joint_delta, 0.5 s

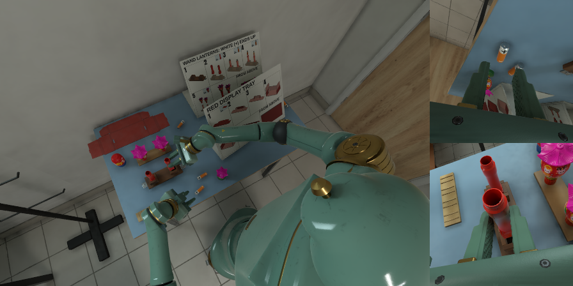R joints 40 21 -55 81 -133 47 -36, 536 -2 127, 40 68 -62, 87 -50 1, 21. L joints 26 25 -43 92 -138 86 94, 389 52 73, -8 -63 -78, 99 -11 -1, 29. Torso joints 429. Base. Camera 223 131 997, 23 -34 -91, -78 -62 3

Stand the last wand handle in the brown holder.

R482497505471531468471479 B500500500
